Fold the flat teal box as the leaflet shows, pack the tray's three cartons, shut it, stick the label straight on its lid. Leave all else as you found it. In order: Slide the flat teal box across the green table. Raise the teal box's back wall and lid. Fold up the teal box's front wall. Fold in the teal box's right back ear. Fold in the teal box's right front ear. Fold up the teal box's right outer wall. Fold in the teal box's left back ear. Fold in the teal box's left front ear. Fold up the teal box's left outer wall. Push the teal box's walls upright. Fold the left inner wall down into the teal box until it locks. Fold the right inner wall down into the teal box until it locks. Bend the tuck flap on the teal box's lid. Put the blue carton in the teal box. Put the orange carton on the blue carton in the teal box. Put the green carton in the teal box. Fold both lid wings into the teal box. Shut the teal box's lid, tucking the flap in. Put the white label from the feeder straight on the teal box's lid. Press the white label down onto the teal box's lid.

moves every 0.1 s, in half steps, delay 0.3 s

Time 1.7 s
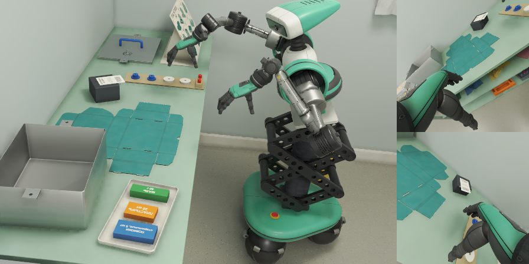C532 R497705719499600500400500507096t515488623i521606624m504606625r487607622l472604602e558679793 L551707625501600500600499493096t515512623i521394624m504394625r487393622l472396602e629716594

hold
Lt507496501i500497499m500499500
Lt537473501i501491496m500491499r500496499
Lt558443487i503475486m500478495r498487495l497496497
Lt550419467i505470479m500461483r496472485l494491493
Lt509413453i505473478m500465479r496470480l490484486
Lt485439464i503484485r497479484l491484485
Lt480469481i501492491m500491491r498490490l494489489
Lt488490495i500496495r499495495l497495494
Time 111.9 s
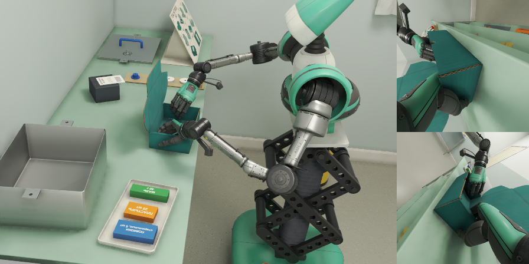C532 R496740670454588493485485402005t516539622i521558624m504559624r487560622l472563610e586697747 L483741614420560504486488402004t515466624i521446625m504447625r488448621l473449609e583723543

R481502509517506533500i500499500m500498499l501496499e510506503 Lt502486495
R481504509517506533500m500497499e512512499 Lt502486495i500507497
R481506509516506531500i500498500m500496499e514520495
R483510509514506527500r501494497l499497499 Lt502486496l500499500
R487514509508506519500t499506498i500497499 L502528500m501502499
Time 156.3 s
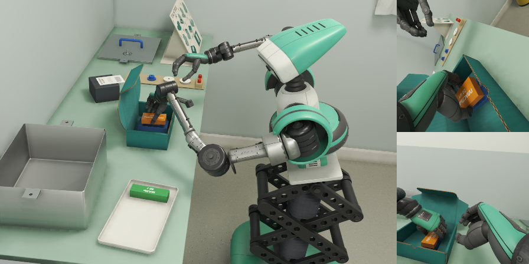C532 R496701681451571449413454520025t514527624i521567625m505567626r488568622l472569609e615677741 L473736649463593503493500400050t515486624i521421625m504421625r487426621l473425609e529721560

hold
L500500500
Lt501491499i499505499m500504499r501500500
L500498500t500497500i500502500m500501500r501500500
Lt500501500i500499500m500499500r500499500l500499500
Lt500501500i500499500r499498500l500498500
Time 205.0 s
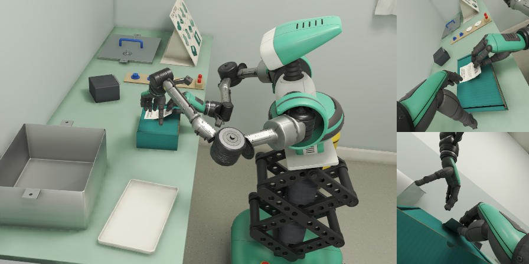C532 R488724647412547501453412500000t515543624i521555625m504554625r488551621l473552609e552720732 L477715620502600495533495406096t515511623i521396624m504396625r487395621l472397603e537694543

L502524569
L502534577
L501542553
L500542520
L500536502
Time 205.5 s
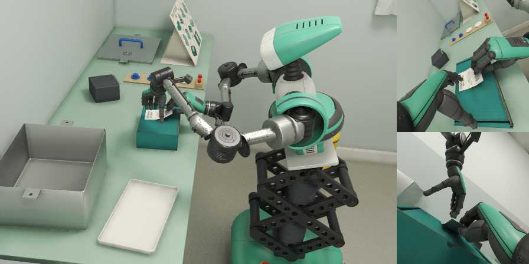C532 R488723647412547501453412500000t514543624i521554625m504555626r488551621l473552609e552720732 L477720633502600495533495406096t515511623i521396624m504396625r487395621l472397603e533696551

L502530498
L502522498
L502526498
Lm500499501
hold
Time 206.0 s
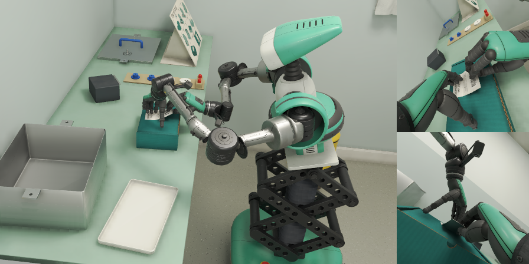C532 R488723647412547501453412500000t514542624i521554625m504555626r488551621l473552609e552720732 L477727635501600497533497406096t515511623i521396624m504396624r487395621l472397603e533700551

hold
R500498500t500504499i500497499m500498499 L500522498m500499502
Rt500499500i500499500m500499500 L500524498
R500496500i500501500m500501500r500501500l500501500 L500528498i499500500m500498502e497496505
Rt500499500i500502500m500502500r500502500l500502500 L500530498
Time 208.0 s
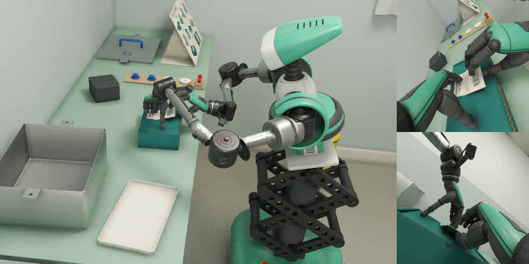C532 R493722648412547501453412501017t515529624i521561625m503562626r488562622l472564609e553721733 L478727636498600501532501405096t515511623i521396625m507393625r487395621l472397603e534701549

R469470576501494485500t500500501 Lm496504502
R448474583501492485500e564440578 Lm496506502
R444478581501490485500 Lm496507502
R442482582501490484500
R442484584501490484500 Lm496508503
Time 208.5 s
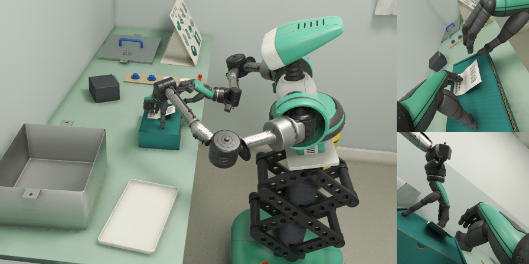C532 R493714662415553498447415498015t515532624i521561625m503562626r488562622l472564609e564711748 L478727636498600501532501405096t515511623i521396625m505391625r487395621l472397603e534701549

R442486584501488485500
R444486581501488485500 Lm496509503
R453488567499490488500 Lm496510503
R465492548500492492500 Lm496511503
R479498527
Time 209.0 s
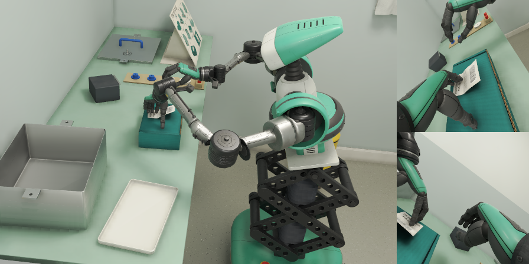C532 R480709684424564491436423492015t515532625i521561625m503562626r488562622l472564609e581700760 L478728636498600501532501405096t515511623i521396625m504391624r487395621l472397603e534701549

Lm497512504
Lm497512504
Lm497513504
L494532493
Lm497514503
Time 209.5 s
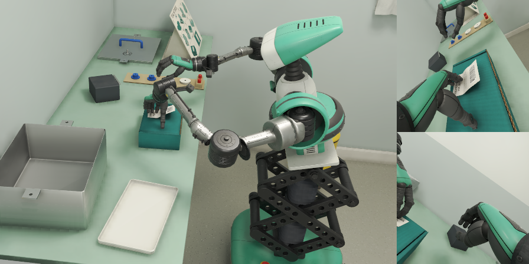C532 R476707690426567488434425489015t515532625i521561625m503562626r488562622l472564609e585698762 L478727636498600501532501405096t515511623i521396625m504392625r487395621l472397603e534701549

R494506499 Lm497515503
R491508498
R489508498 Lm497515503
Lm497516503
hold
hold
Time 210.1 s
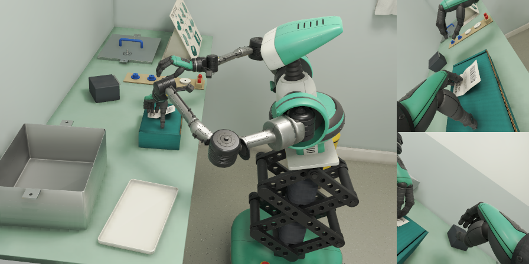C532 R476708690426567488434425489015t515532625i521561625m503562626r488562622l472564609e584698761 L478727637498600501532501405096t515511623i521396625m504393625r487395621l472397603e534701549

L494532489486500493500m498517503
L492532490486502493500
L489532488488506492500
L489532488488508492500m498517503
L489532488486508493500m498517503
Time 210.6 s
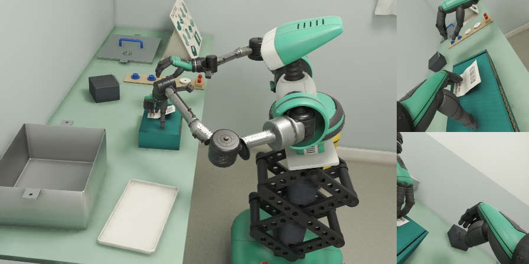C532 R475708690426567488434425489015t515532625i521561625m503562626r488562622l472564609e584698761 L478727637498600500530501405096t515511623i521396625m504394625r487395621l472397603e533701550

L491532488486504493500m498518503
L494534489486502493500
L494534489
hold
hold
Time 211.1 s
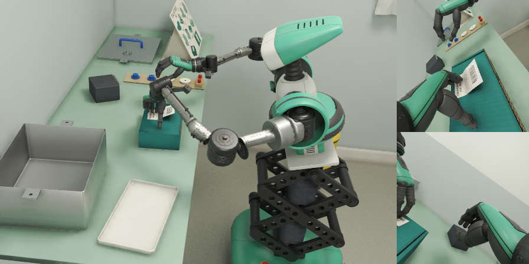C532 R475708690426567488434425489015t515532625i521561625m503562626r488562622l472564609e584698761 L477727636498600501523501403096t515511623i521396625m504394625r487395621l472397603e533701551

L496526493488494492500m498519504
L499516494488492492500
L500502498486490493500m499519503
L502488502489488494500m499518502
R498500498 L515480503491488496500m500512501
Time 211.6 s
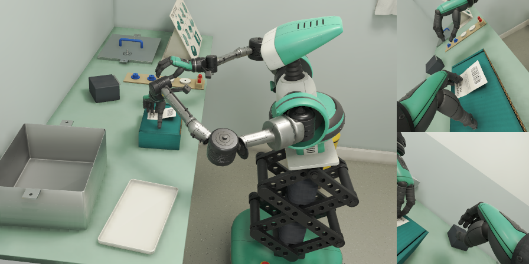C532 R475708690426567488434425489015t515532625i521561625m503562626r488562622l472564609e584698761 L477727636499600501523501403096t515511623i521396625m503395626r487395621l472397603e533701551

L529472504495490497500m501499499
L545480501m501487498
L551496499m501485497
L536516496m501488498
L515528495e507504486
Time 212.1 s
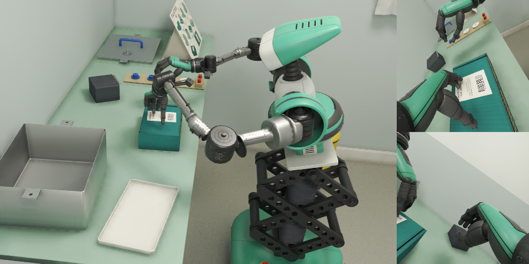C532 R474708690426567488434426489015t515532625i521561625m503562626r488562622l472564609e584698761 L481722637501600496532496405093t515511623i521396625m503410628r487395621l472397603e533698550

L503530493
L500526492
L500520492
L500522492498500498500
Lm500502501
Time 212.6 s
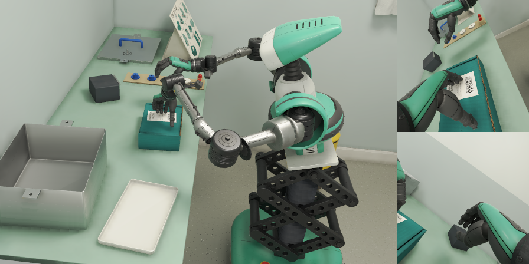C532 R475708690427567488434426489015t515532625i521561625m503562626r488562622l472564609e584698761 L487727636501600496532496405096t515511623i521396625m504396625r487395621l472397603e535699546

hold
L498510500m500504502
L498500502m500505502
L503486505m500505503
L512474510m500505502
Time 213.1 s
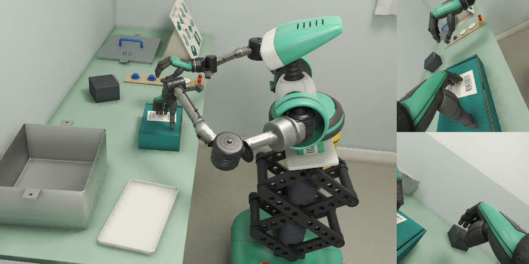C532 R475708690426567488434426489015t515532625i521561625m503562626r488562622l472564609e584698761 L487727635500600498532498405096t515511623i521396625m504393624r487395621l472397603e536700545

L533474509m500501500
L550488506m500498499
L543508501
L526522499
L511528494
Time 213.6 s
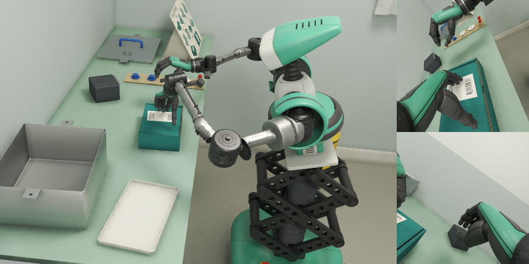C532 R474708690427567488434426489015t515532625i521561625m503562626r488562622l472564609e584698761 L492723637501600495532495405096t515511623i521396625m504398626r487395621l472397603e536698545

L502526491
L500518492
L500520492
hold
Lm500503501
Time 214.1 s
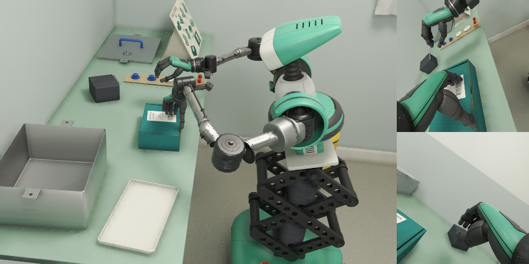C532 R475708690426567488434426489015t515532625i521561625m503562626r488562622l472564609e584698761 L497727636501600496532496405096t515511623i521396625m504395625r487395621l472397603e538700542

Lm499504502
Lm499505502
Rt500497500i500503501m501502500r500503500l500503500 L497514497m499505503
Rt500492500i500509501m501508500r500509500l500508500 L497504497m499506503
Rt500486500i500514501m500513500r500514500l500511500 L497492497
Rt500483500i500516500m500516500r500514500l500516500 L497474497m499507502e493478508
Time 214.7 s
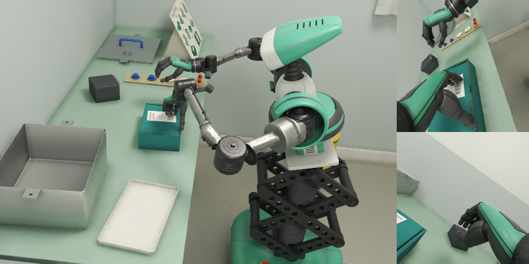C532 R475708690426567488434426489015t515532625i521562625m504562626r488562622l472565609e584698761 L497728635500600498532498405096t515511623i521396625m504393624r487395621l472397603e539701541

Rt500485500i500514500m500515500r500513500l500515500 L499454496m499505501
Ri500509499r500510500 L501440494498498500500m500499499
Rm500504499 L501442484500494500500m500497498
L496450452504488501500
L491462420507480503500
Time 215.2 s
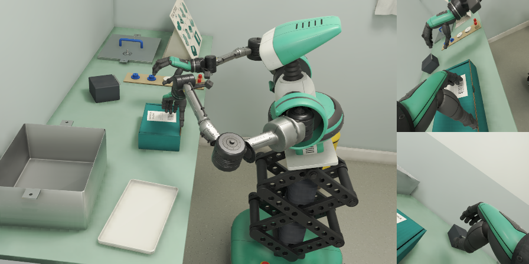C532 R474708690427567488434426489054t515512625i521582626m504582626r488581622l472585610e584698761 L496721634501600495532495405096t515511623i521396625m503399627r487395621l472397603e537696542

L491470400509476504500
L490474394509474506500m501499500e570494426
L490476394509472504500
L491478398509474504500
L492482416507478503500
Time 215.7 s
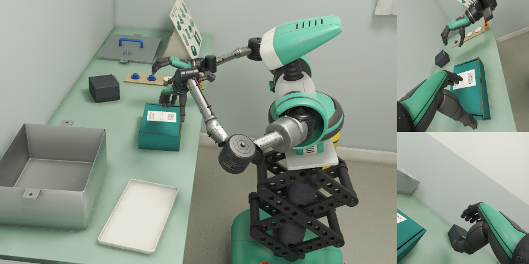C532 R475709690427567488434426489059t515510625i521584625m504584625r488585622l472587610e584698761 L495710617499600501546501411096t515511623i521396625m503396625r487395621l472397603e549694528

L495486440505484503500
L498492470
L500498490
hold
hold
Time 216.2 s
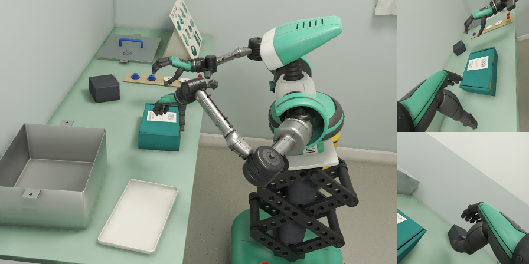C532 R475709690427567488434426489059t515510625i521584625m504584625r488585622l472587610e584698761 L493705596494600507563509423096t515511623i521396625m504396625r487395621l472397603e563693518

hold
hold
R502498500
R504496501
R506496501
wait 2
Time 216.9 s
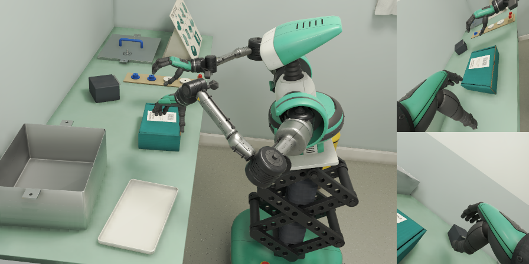C532 R475708690427567488434426489059t515510625i521584625m504584625r488585622l472587610e585698761 L493705595494600507562509422096t515511623i521396625m504395625r487395621l472397603e563693518

hold
hold
L500500500
hold
hold
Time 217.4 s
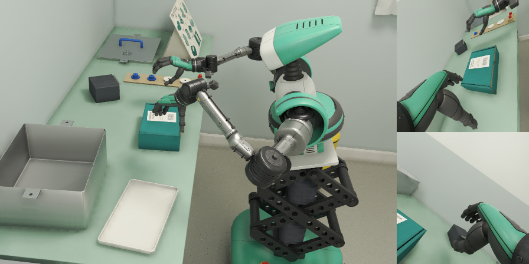C532 R475708690427567488434426489059t515510625i521584625m504584625r488585622l472587610e585698762 L493705595494600507562509422096t515511623i521396625m504395625r487395621l472397603e563693518

hold
hold
hold
hold
hold
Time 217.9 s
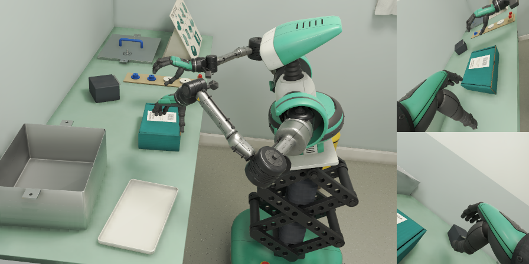C532 R475708690427567488434426489059t515510625i521584625m504584625r488585622l472587610e585698762 L492705595494600507562509422096t515511623i521396625m504395625r487395621l472397603e563693518

done
